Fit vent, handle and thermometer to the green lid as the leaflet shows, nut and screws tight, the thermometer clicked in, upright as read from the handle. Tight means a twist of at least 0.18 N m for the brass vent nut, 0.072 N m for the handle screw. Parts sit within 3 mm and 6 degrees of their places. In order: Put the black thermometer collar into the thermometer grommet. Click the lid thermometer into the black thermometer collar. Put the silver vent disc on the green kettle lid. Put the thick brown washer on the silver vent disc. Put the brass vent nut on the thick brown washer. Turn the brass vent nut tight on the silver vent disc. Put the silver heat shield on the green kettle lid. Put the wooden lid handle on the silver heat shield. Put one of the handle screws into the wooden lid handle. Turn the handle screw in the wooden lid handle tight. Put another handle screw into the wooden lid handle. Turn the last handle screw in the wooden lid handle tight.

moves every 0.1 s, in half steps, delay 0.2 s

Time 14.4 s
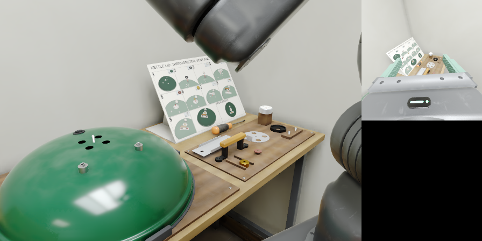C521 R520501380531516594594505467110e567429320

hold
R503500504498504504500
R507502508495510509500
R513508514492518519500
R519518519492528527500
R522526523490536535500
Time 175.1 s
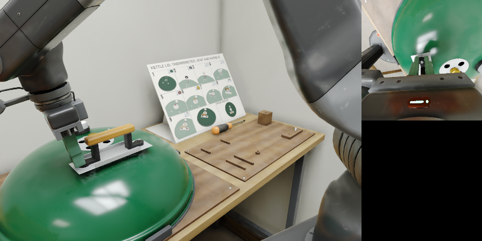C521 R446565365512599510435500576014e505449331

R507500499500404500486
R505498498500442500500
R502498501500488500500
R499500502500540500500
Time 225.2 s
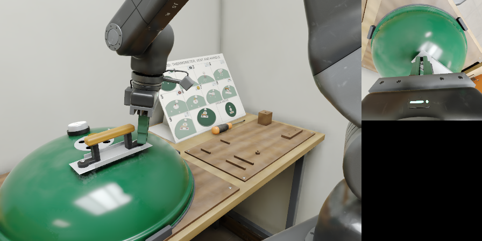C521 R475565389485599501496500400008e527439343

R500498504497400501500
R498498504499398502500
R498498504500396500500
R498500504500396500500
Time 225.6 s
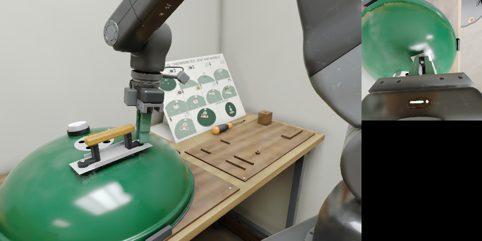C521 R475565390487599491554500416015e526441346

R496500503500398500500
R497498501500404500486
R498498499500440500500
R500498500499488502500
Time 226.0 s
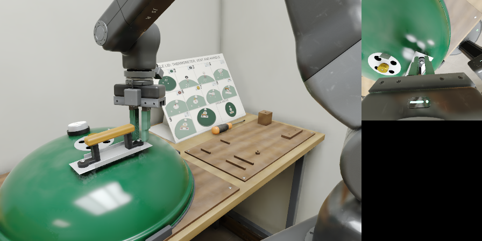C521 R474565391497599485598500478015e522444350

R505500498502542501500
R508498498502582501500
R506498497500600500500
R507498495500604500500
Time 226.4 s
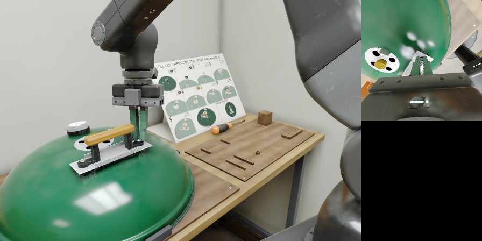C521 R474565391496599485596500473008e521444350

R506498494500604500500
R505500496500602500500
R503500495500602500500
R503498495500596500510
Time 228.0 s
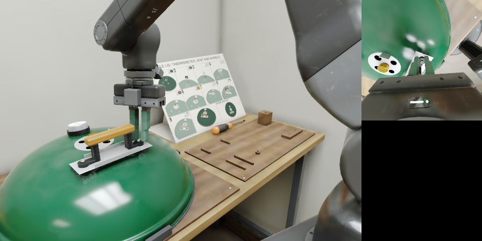C521 R473565391496599484598500478015e522444350

R504500497500542500500
R508500498500584500500
R508500498502600501500
R507500495500602500500
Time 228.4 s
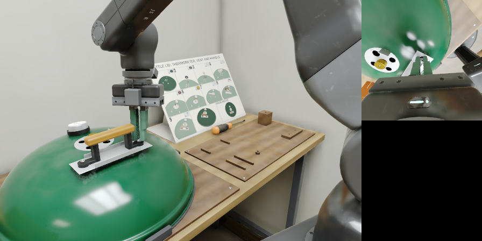C521 R474565391496599485596500473008e521444350

R506500494500602500500
R506500494501602498500
R503500495498604499500
R503500495498596499510
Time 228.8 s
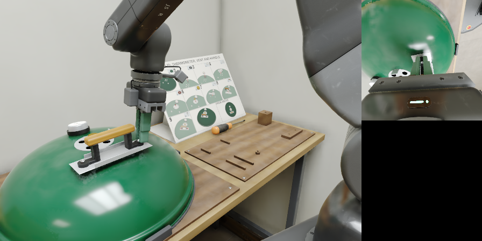C521 R475565390486599493549501413008e526441347

R501500498500558500507
R500500500500512500500
R500500504500460500500
R499500506500418500500
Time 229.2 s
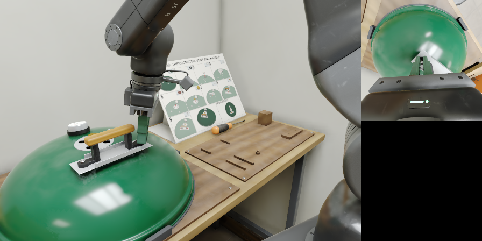C521 R475565389485599501496501400008e527439343

R500498504497400501500
R500498504497396501500
R498500504500396500500
R496500503502398501500
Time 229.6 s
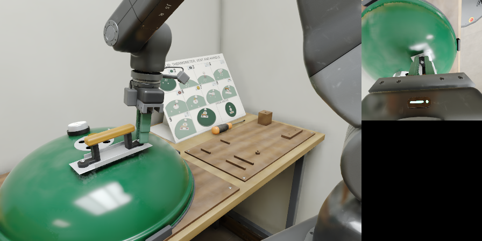C521 R475565391487599491554500416015e526441346

R495498502500398500500
R497500501500404500486
R500498500499440502500
R501498498500486500500
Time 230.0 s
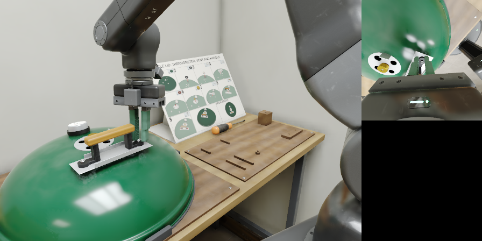C521 R473565391497599485598500478015e521444350

R505500498500542500500
R508500498502584501500
R508500498500600500500
R507500495500602500500
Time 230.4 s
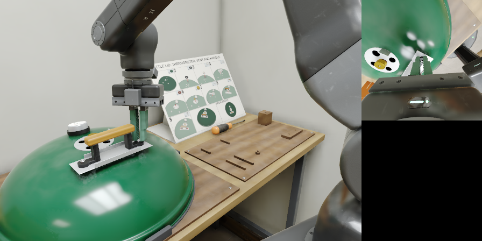C521 R474565391496599485596500473008e521444350

R506500494500604500500
R505500496500604500500
R503500495498602499500
R503500495498594499510
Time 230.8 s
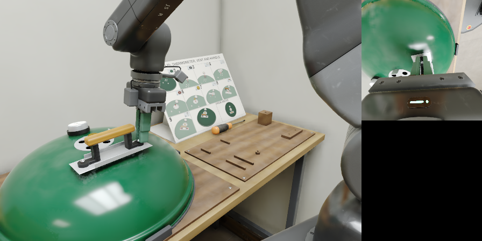C521 R475565390486599493548501412008e525441347

R502500496499560502507
hold
hold
hold
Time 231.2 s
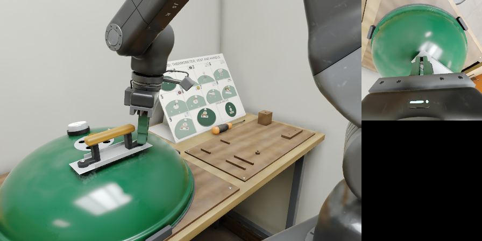C521 R475565389484599501495500400008e528439343

hold
hold
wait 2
R501498503500456500500
R500498504500412500500
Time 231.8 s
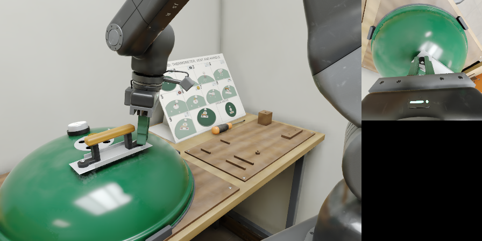C521 R475565389484599501495500400015e528439343

R499500506500400500500
R498500504500398500500
R498500504500396500500
R498500504500398500500
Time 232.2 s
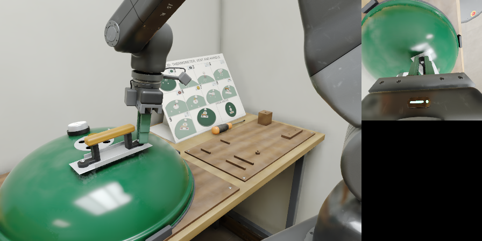C521 R475565390486599493545500411015e526441346

R496500503500398500500
R496500500500404500486
R498500499499440502500
R501500498499486502500
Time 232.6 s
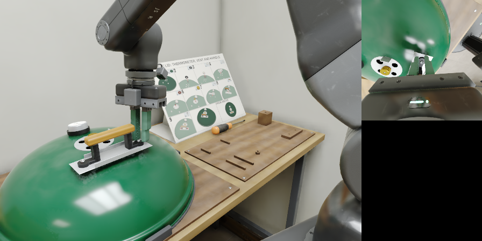C521 R474565391496599485595499469015e522444350

R504500497500542500500
R506500497500584500500
R507500495502600501500
R507500495500604500500
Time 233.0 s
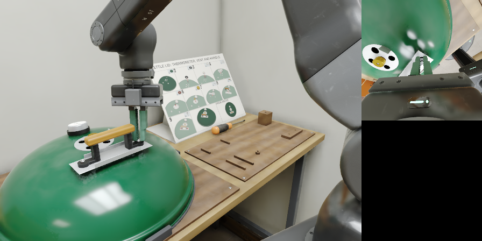C521 R473565391497599484598500482008e521444350

R506500494498604499500
R504500493500604500500
R503500495500602500500
R501500494498596499510
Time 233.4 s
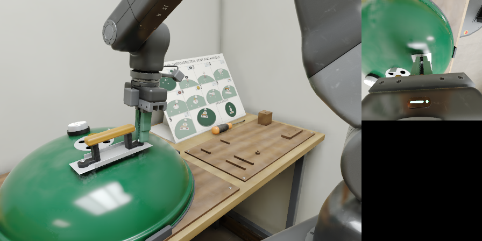C521 R475565390487599491557500418008e525441347

R499500497499560502506
R500500500499512502500
R500500504500458500500
R500500504500418500500
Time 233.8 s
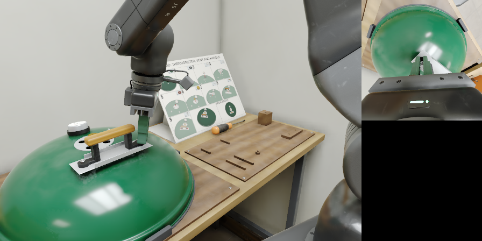C521 R475565389484599501496500400008e527439343

R500500504498400499500
R499500506500396500500
R497500505500396500500
R495500504500398500500
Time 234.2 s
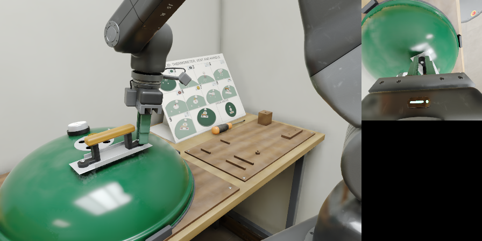C521 R475565390486599493545500411018e526441346

R495500502499398502500
R497500501499404502486
R500500500500440500500
R501500498500486500500
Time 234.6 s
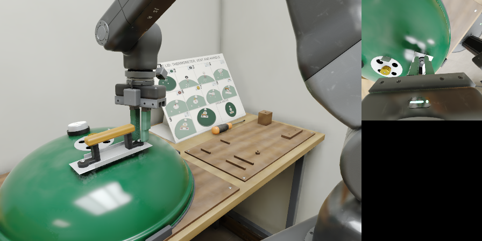C521 R474565391496599485595500470014e521444350

R505500498502542501500
R508500498502584501500
R507500495500602500500
R507500495500604500500
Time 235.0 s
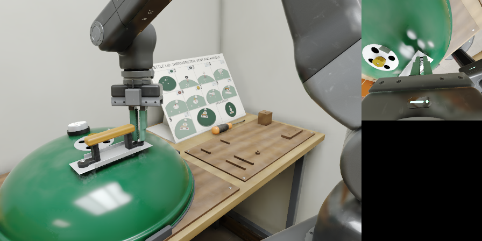C521 R473565391497599484598500482008e521444350

R506500494500602500500
R504500493498602499500
R503500495498604499500
R501500494500596500510
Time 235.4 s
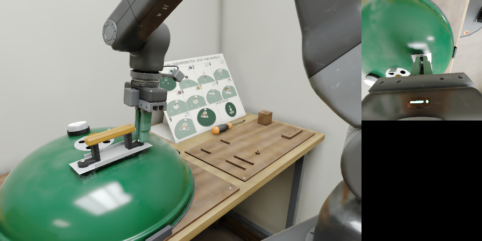C521 R475565390487599492557501418008e526441347

R499500497500560500506
R500500500
hold
hold
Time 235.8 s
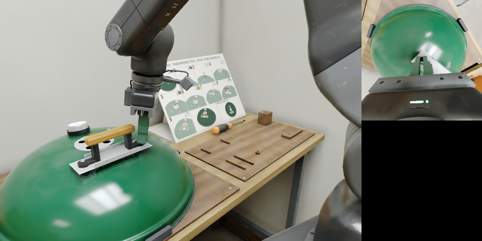C521 R475565389485599501496500400008e527439343

hold
hold
hold
hold
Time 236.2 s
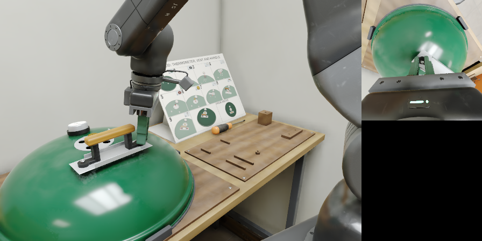C521 R475565389485599501495500400014e527439343

R501500503500460500500
R500500504500420500500
R500502504499406502500
R500502504499404502500
R499502506500404500500
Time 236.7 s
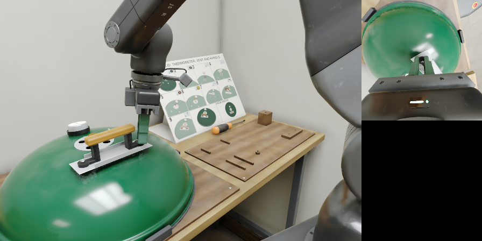C521 R475565390486599495533500406014e527440345

R497502505502410501486
R499502502502444501500
hold
R501502498
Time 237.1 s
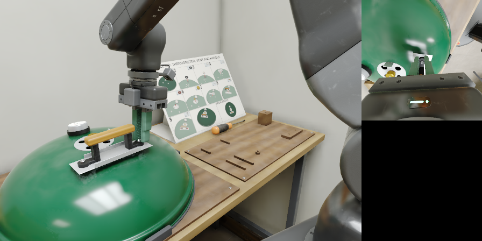C521 R474565391492599487585500447013e523442349

hold
hold
R501502498500508500500
R504502497500542500500
R505502496500578500500
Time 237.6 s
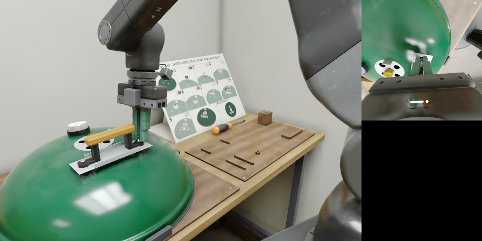C521 R474565391492599487586500450008e523443349

R504502493500594500500
R502502492500598500500
R500500491500598500500
R498500492499590502510
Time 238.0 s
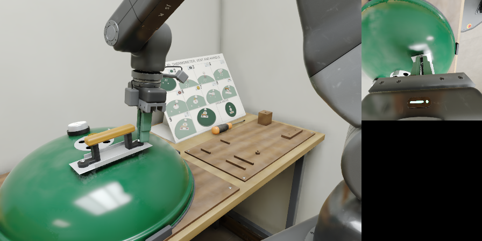C521 R475565391486599493546500411007e526441347

R493500496501556503510
R494500499501522503500
hold
hold
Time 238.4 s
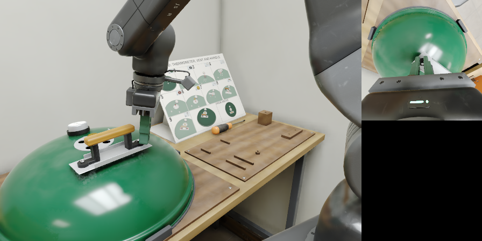C521 R476565389485599501496500400016e527439343

hold
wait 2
R499500502500456500500
R500500504500414500500
R499502506500400500500
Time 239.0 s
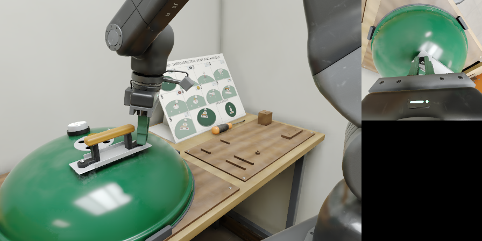C521 R475565389484599501495500400014e527439343

R500500504500406500486
R501500503500442500500
R502502501500480500500
hold
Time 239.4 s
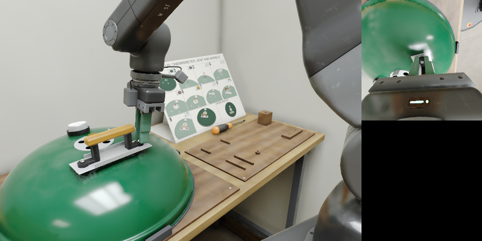C521 R475565390488599491560500420014e525441347

hold
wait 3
R501502498500504500500
R501502498500522500500
R502502496500542500500
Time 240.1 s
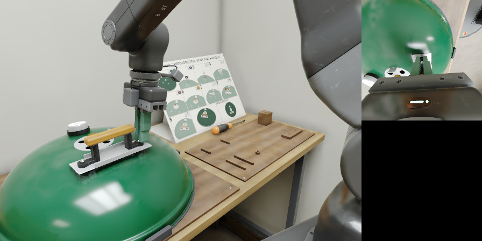C521 R475565391489599489567500425008e525442348

R502502496502550501500
R502502496500552500500
R502502496500554500500
R502502496500554500500
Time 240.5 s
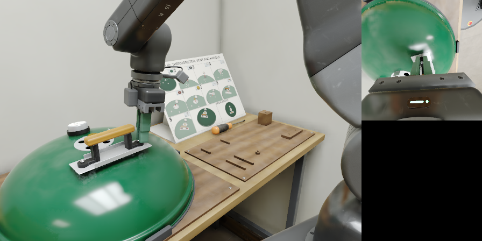C521 R475565390486599493546500411008e526441346

R499502497500554500500
R499502497500548500510
R498500499499530502507
R500500500499512502500
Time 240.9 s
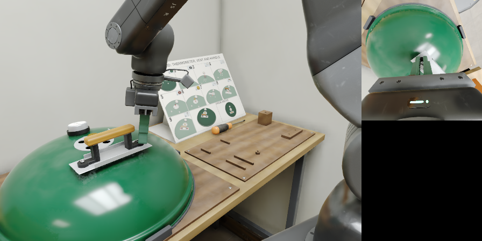C521 R475565389485599499508500400008e527440344

hold
hold
hold
hold
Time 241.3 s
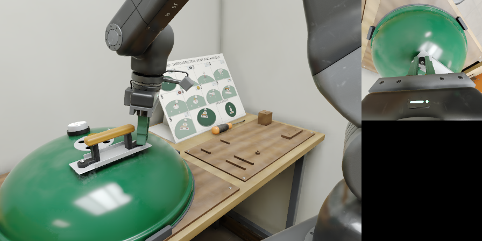C521 R475565389484599500495500400014e527439343

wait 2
R507486504
R511468508
R519446515
R528430515500500500518
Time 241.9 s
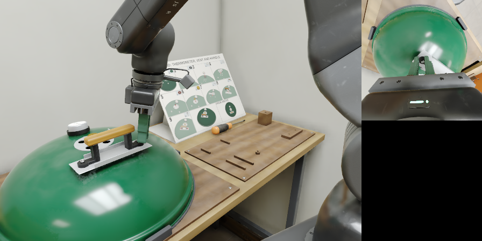C521 R476563390484599500495500400015e528439343

R538422500
R545422481500500500538
R547430469
R544442465501500498518
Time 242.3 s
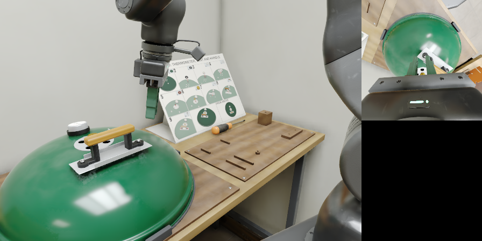C521 R482548391484599500495500400031e539434338

R533458473
R521474482
R511488492
R504496497
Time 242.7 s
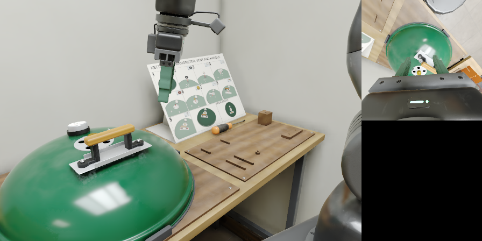C521 R491537385484599501495500400060e554430328

hold
hold
hold
hold
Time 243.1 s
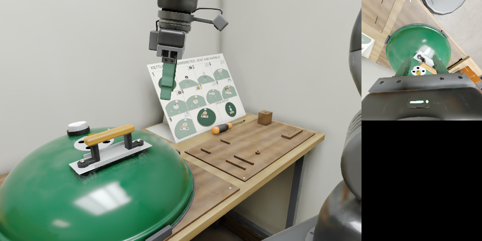C521 R491536384485599501495500400060e556430326

hold
hold
hold
hold
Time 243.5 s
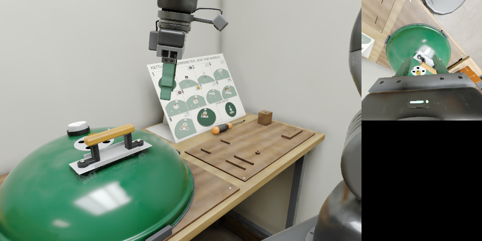C521 R491536384485599501495500400060e556430326

done
